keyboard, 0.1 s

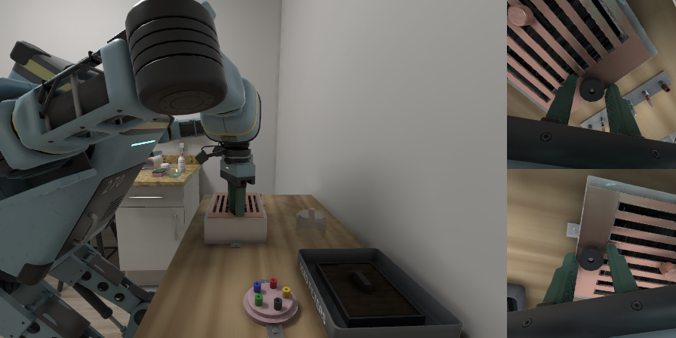R -39 206 582, 0 100 0, -46 0 89, 35. L -51 206 769, 1 100 0, -65 1 76, 35. Base. Camera 1093, 0 18 98, 100 -2 0

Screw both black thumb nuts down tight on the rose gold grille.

R> d1 q12 L> q12
